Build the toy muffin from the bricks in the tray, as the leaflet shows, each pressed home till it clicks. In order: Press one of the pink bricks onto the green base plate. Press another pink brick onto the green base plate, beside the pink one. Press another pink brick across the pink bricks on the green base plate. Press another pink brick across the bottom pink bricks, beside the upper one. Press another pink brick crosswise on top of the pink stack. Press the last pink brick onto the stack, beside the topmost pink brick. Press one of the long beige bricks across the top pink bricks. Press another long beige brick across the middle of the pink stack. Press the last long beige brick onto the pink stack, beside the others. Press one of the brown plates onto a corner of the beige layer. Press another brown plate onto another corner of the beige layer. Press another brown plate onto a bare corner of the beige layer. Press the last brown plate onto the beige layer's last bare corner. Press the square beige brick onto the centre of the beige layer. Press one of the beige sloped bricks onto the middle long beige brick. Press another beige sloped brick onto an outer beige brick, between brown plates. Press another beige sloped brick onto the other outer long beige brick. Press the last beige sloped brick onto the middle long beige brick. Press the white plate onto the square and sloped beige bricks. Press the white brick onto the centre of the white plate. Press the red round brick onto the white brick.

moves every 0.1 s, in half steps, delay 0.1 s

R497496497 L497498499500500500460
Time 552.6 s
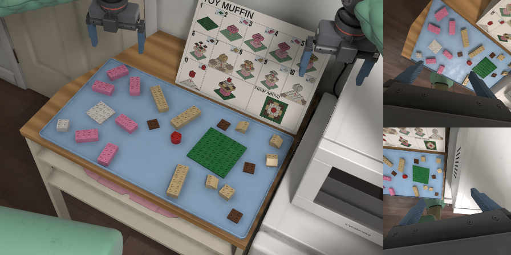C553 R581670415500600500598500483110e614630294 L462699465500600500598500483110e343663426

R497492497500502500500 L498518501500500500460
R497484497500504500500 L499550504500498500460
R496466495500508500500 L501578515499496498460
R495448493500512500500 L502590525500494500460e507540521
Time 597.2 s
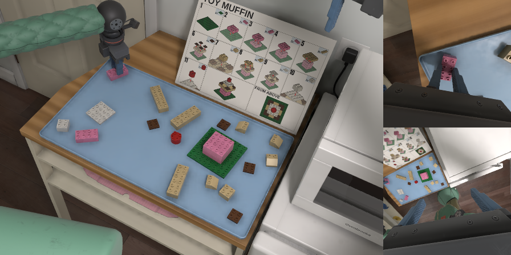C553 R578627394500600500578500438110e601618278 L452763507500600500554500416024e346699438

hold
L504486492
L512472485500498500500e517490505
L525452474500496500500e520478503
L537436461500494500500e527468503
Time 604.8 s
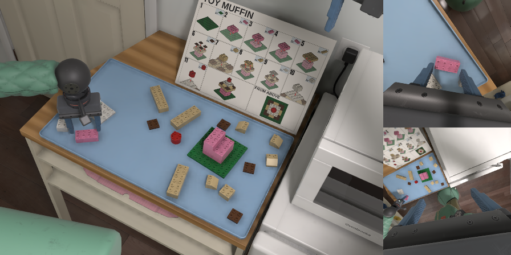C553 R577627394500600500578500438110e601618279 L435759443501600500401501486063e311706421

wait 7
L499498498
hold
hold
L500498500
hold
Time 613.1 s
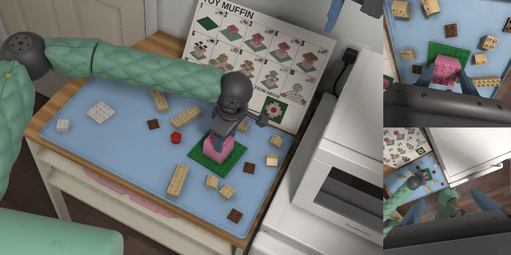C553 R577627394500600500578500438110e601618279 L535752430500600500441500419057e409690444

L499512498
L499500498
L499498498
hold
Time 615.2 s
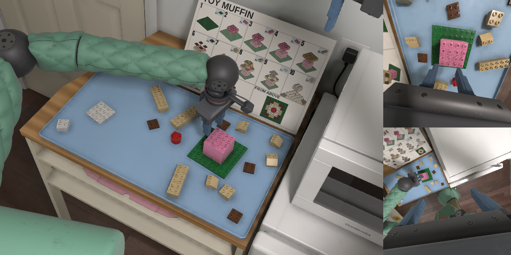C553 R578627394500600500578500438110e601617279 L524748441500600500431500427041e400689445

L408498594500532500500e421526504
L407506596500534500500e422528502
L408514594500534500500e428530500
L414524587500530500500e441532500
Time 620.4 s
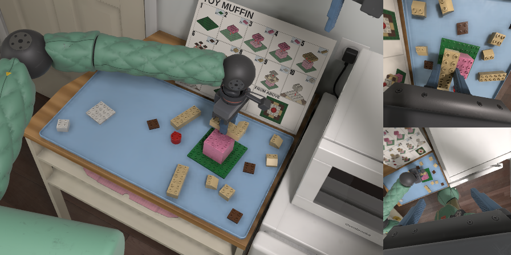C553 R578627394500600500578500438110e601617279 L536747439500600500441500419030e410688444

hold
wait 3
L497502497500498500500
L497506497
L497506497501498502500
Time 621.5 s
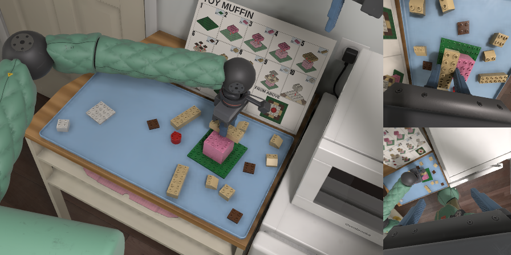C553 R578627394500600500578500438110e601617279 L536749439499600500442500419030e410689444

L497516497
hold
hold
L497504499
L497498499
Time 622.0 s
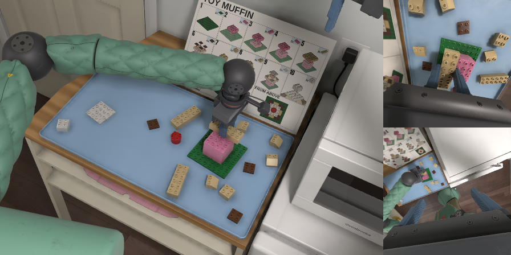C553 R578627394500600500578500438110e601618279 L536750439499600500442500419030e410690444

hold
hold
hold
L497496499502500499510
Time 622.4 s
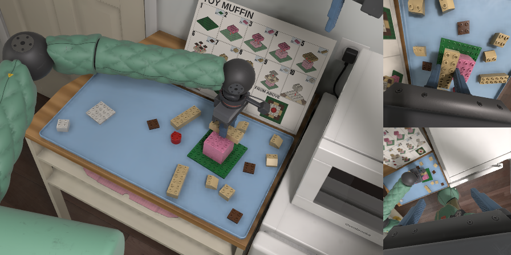C553 R578627394500600500578500438110e601618279 L536750439499600500442500419030e410690444

L497496499502500499507
hold
hold
hold
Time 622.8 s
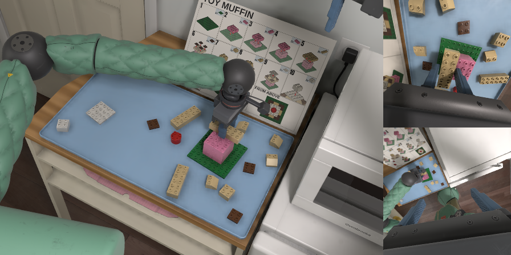C553 R578627394500600500578500438110e601617279 L536750439500600501442500419037e410689444

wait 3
L497486497
L497472497
L497452497e504480494
L494438494500498500540e504474492
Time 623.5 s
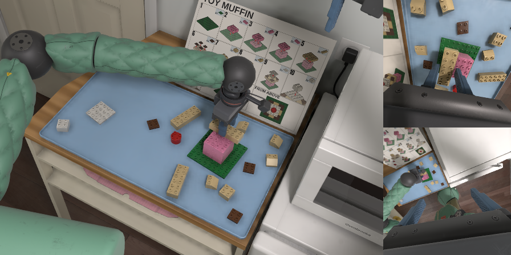C553 R578627394500600500578500438110e601617279 L536747439500600501442500419037e410688444

L484440484500496500540e494474494
L472456474500494500540e482482498
L456478460500490500540e468490501
L443500446500486500533e456496503
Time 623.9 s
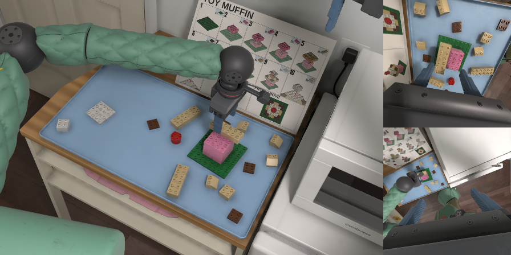C553 R578627394500600500578500438110e601617279 L532736435500600501445501417073e407682442

L426522433498482501500e444504505
L415540422498478501500e439512507
L415560420500478500500e441522508
L421572426500480500500e448528508
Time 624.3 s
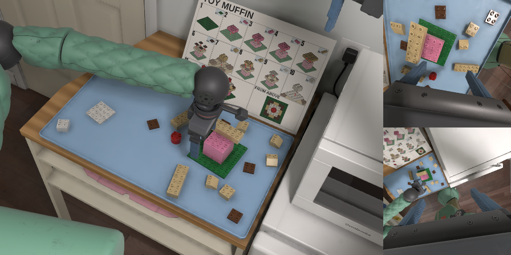C553 R577627394500600500578500438110e601618279 L516742420500600501457501410095e394681443

L436570438498484501500e460530508
L451558451498488501500
L465542468498492501500
L478524480
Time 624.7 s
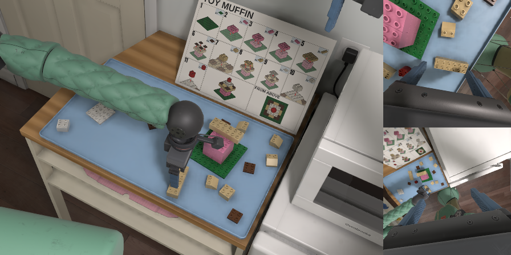C553 R578627394500600500578500438110e601618279 L504757408500600501467501406095e385685444

L488510489
hold
L497498499500498500500
hold
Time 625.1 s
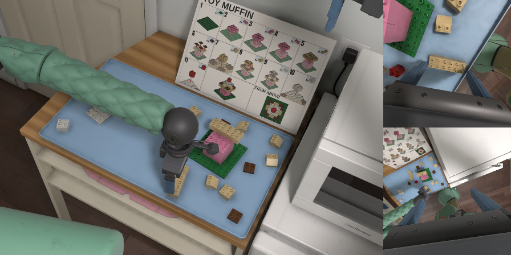C553 R578627394500600500578500438110e601618279 L502759407500600500468500405095e383687444

L497498499500500500500
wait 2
L501504497
L503510497
L503512497
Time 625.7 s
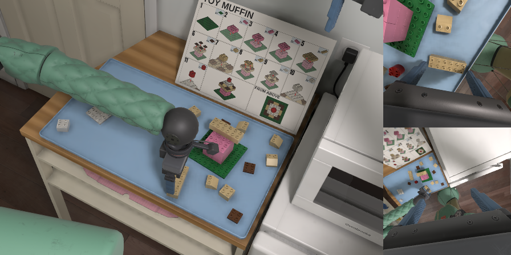C553 R578627394500600500578500438110e601618279 L502759407500600500469500405095e384687444

L499510498
L497508499
L497506499
hold
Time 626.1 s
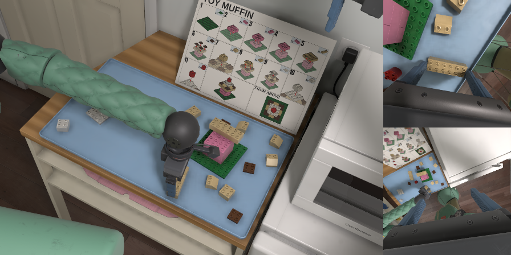C553 R578627394500600500578500438110e601618279 L503762407500600500469500405095e384689445

hold
L499496498500500500481
hold
hold
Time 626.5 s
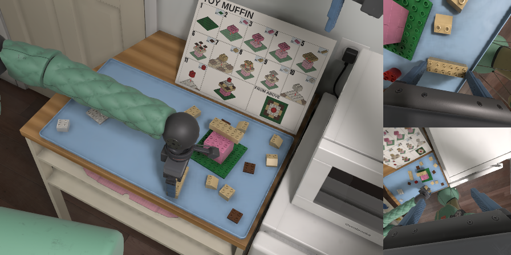C553 R578627394500600500578500438110e601618279 L503763406500600500469500405092e385689445

L497498499
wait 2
L503486503500494500500
L509472507500486500500
L519448517500474500500e511470494
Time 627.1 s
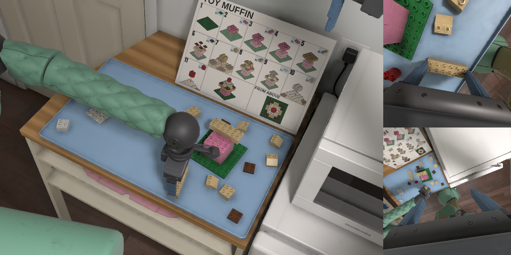C553 R578627394500600500578500438110e601618279 L503762407499600500470500405088e385689445

L528430524502462499500e516456490
L540418535502448499500e528454488
L549416544500436500500e538452487
L558434552500426500500e547460488
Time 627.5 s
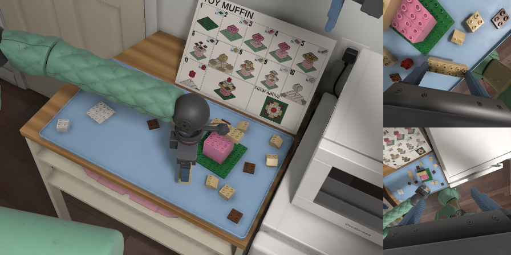C553 R578627394500600500578500438110e601618279 L511747414499600500504500400088e390677442

L562458555500418500500e553468488
L560478555502420499500e555476489
L553490549502428499500e552486492
L544496540501440497500e545494495
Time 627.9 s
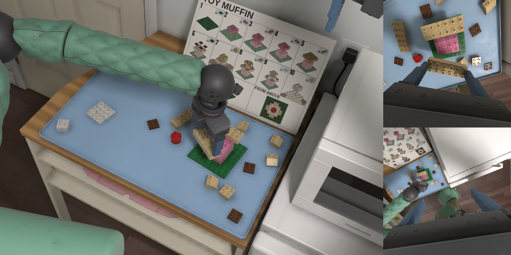C553 R578627394500600500578500438110e601618279 L522739424499600500552500415088e398671440

L531496529501456497500
L522498520502470499500
L512498511502482499500
hold
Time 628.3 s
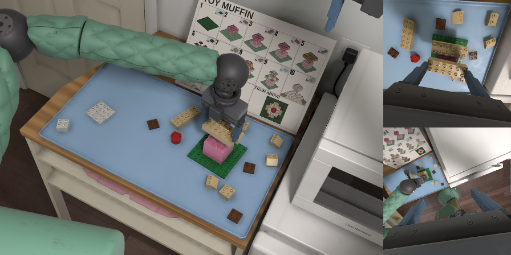C553 R578627394500600500578500438110e601618279 L531739432499600500580500440088e406669438

L498496501500498500500
L497496499
hold
hold
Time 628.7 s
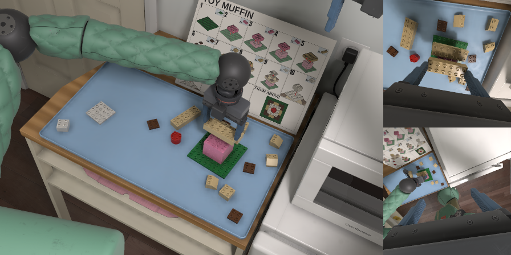C553 R578627394500600500578500438110e601618279 L531739432499600500581500442088e406669438

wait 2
L497504499
L497512497499498498500
L497520499
L498520501
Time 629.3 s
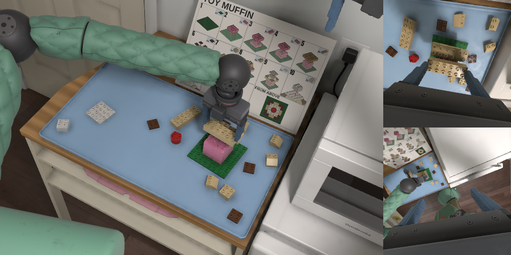C553 R578627394500600500578500438110e601618279 L531741432500600500581500442088e406670438

L500518500
L500512500
L499508498
L497506499
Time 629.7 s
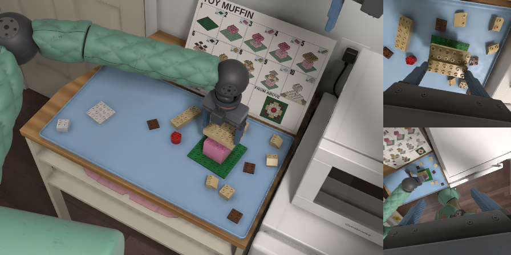C553 R578627394500600500578500438110e601618279 L531745432500600500582500442088e406672439

L497510499e507506502
L497516499
L497522499
L497530499
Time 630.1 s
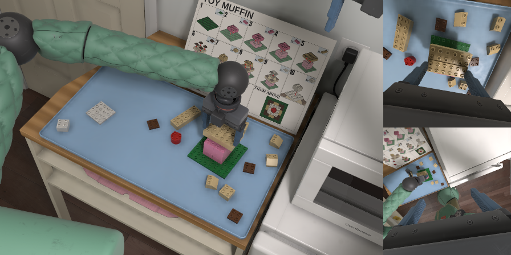C553 R577626394500600500578500438110e601618279 L531746432500600500582500442089e406672439

L497528499
L497522499
L497510499
L497498497
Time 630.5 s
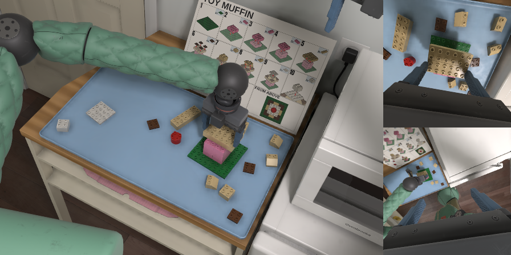C553 R577627394500600500578500438110e601618279 L531747432500600500582500442088e407673440

L497496497
hold
hold
hold
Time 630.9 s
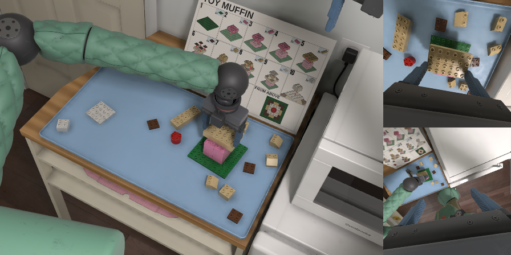C553 R578627395500600500578500438110e601618279 L531747432500600500582500442088e406673440

hold
hold
L497496499500500500510
L497496499500500500507
hold
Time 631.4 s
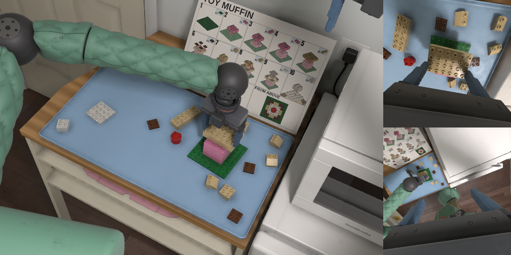C553 R578627394500600500578500438110e601618279 L531747432500600500582500442088e406673440

hold
hold
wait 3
L497486499
L497474499500500500510
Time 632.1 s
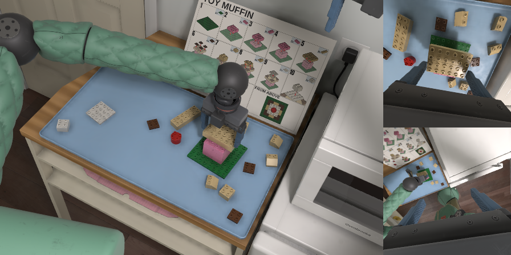C553 R578627394500600500578500438110e601618279 L531747432500600500582500442095e406673440

L495460504500494500500
L489456510500486500500e495482493
L479468520502474499500e487482494
L471484531502460499500e482490498
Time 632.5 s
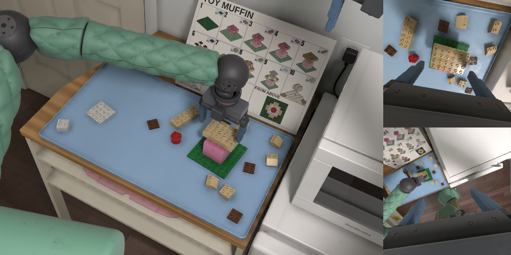C553 R578627394500600500578500438110e601618279 L530740433500600500584500446105e405669438

L463496545500444500500e477494500
L455502554499432498500e468492499
L446514563500420500500e464496500
L440524570500414500500e464498500
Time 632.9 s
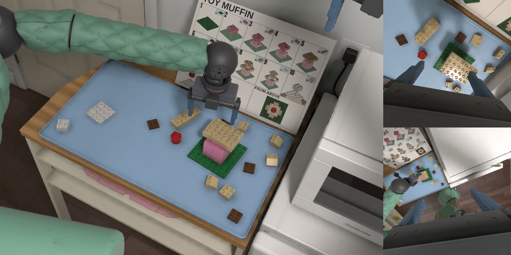C553 R578627394500600500578500438110e601618279 L522740444500600500599500490105e395665437

L444536569500416500500
L449544560500426500500
L458552551500438500500
L468550537502452499500e494518508
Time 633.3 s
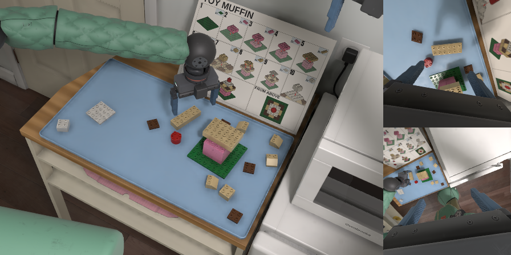C553 R578627394500600500578500438110e601618279 L512747457500600500591500542105e389666437

L477544525502468499500e505516507
L486532514500482500500
L491522505500490500500
L496510499
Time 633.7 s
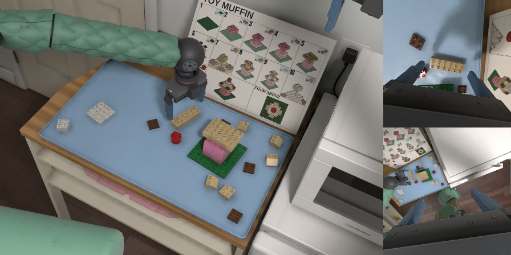C553 R578627394500600500578500438110e601618278 L507758463500600500576500565105e387668438

L497504499
hold
hold
hold
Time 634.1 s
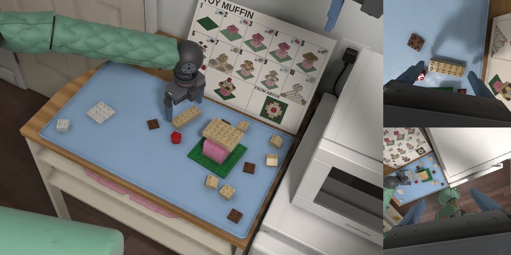C553 R578627394500600500578500438110e601618278 L506759464500600500576500565105e387669439

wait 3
L501504496
L502512495500502500500
L501522496
L499524498
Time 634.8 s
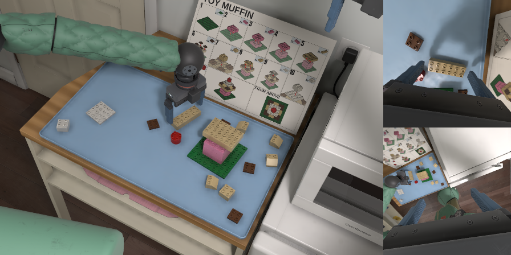C553 R578627394500600500578500438110e601618278 L507761463500600500576500565105e387670439

L499522498
L497514499
L497506499
hold
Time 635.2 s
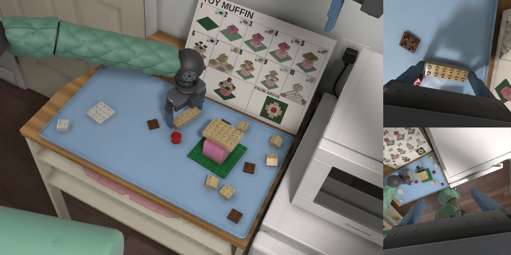C553 R578627394500600500578500438110e601618278 L507766463500600500576500565105e388672440

L497498499502500499477
hold
L497496499500500500500
hold
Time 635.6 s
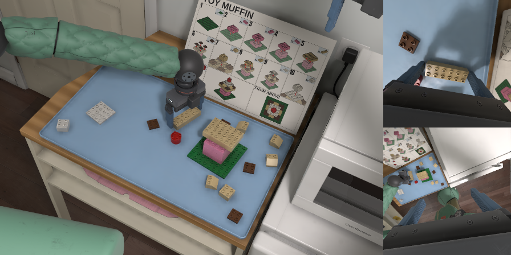C553 R578627394500600500578500438110e601618278 L507766463500600501576499565095e388673440

hold
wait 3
L499486498
L499472496500502500500e508492497
L501448491500506500500e506482494
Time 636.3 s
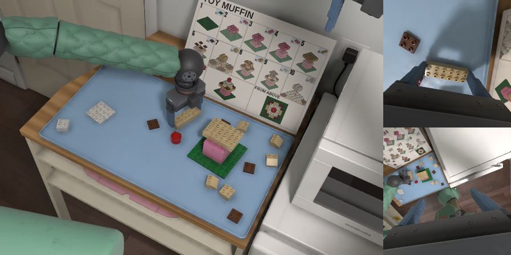C553 R578627394500600500578500438110e601618278 L507765463500600500576500565094e388672440

L505426485500514500500e506478492
L512410475500526500500e507474489
L518410462500538500500e511476490
L528420446500554500500e519484493
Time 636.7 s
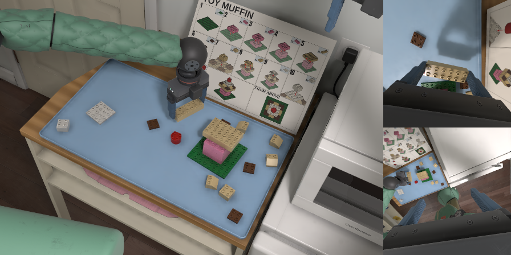C553 R578627394500600500578500438110e601618278 L509752460500600500583500556094e388666437

L533442431500568500500e528498501
L540466420500582500500e538512506
L544486415500586500500e546522509
L541496418498582501500e546528511
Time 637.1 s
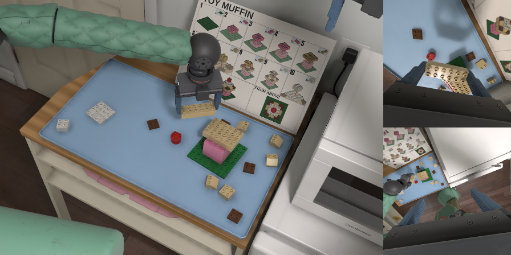C553 R578627394500600500578500438110e601618279 L516739447500600501599500510094e392663436

L538500427498574501500e546526509
L529506439499562498500e539526509
L521512452499546498500e533526510
L514512468500532500500
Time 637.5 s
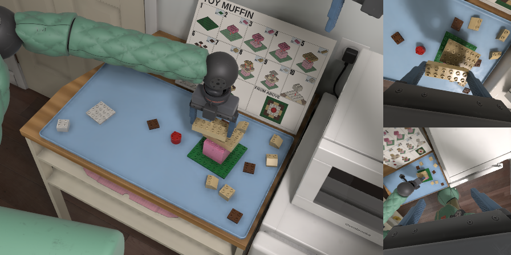C553 R578627394500600500578500438110e601618279 L525740431500600500590500456094e399667438

L507510483500518500500
L503504490500508500500
hold
hold
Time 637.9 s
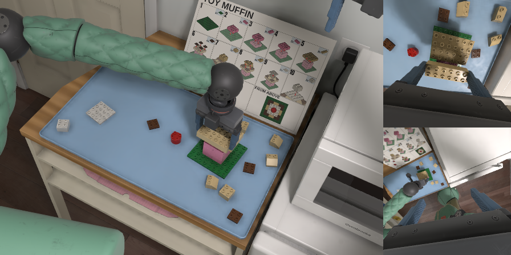C553 R578627394500600500578500438110e601617279 L527742427500600500581500442094e403669439

hold
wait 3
L496504499
L495514498
L497520499
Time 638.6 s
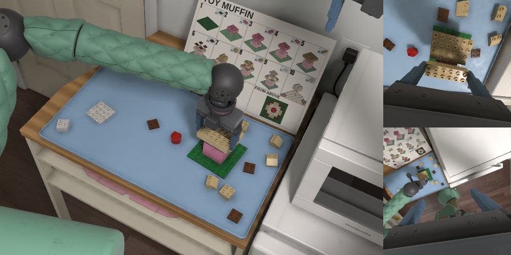C553 R578627394500600500578500438110e601618279 L527743427500600500581500442094e403669439

L497520499
L498516501
L500512500
L500508500
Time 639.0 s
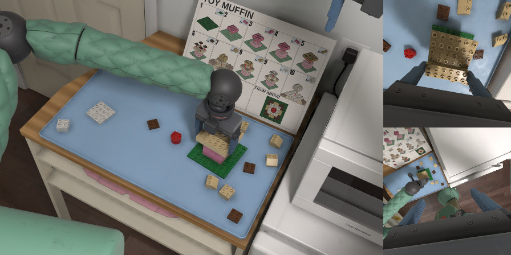C553 R578627394500600500578500438110e601618279 L527747427500600500582500442094e403672440

L497504499
L497506499
L497508499
L499512498
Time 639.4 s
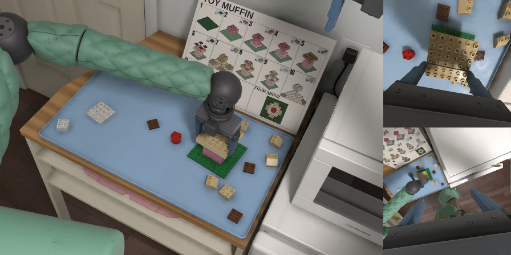C553 R578627394500600500578500438110e601618279 L527749427500600500581500442094e403673440

L499516498e510512503
Le507510502
hold
L497504499
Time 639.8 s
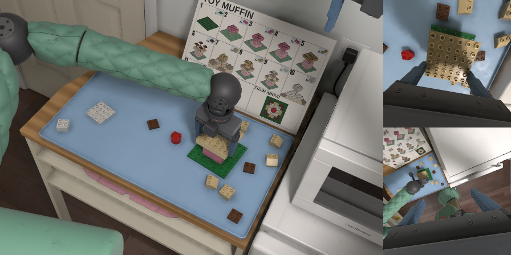C553 R577627394500600500578500438110e601618279 L527750427500600500581500442094e404673440

L497498497
hold
hold
hold
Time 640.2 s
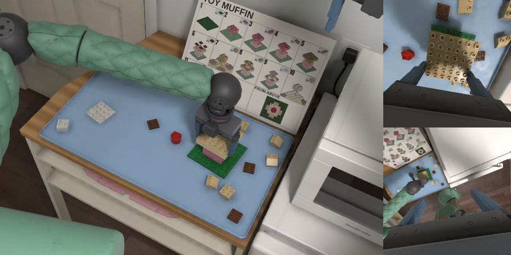C553 R578627394500600500578500438110e601618279 L527750427500600500581500442094e403673440

L497496497
hold
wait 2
L497496499500500500510
L497496499500500500507
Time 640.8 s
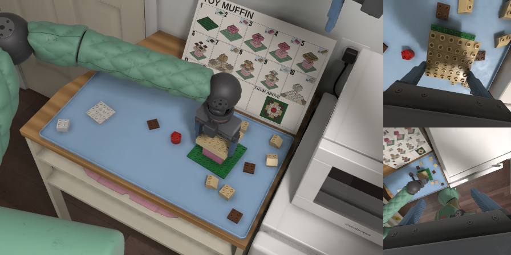C553 R578627394500600500578500438110e601618279 L527750427500600500581500442094e403673440

hold
hold
hold
hold
L497486499
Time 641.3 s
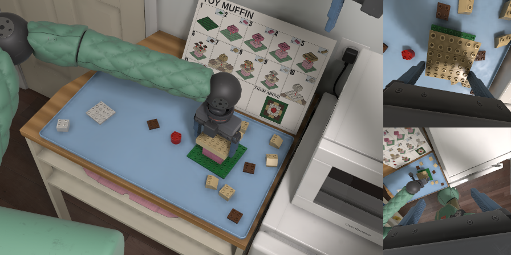C553 R578627394500600500578500438110e601618279 L527750427500600500581500442101e403673440

L497474499
L498454501
L499440504502500499460
L503440514500500500460e504482492
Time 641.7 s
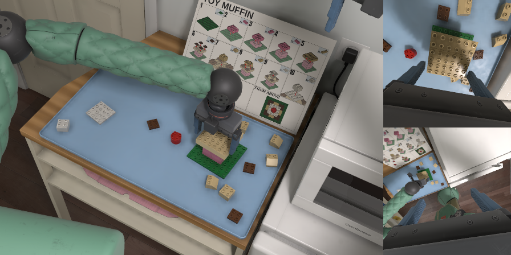C553 R578627394500600500578500438110e601618279 L527745427500600500581500442101e403671439

L507454525500500500460
L513476542
L515498556
L521520571499500498460e527532510
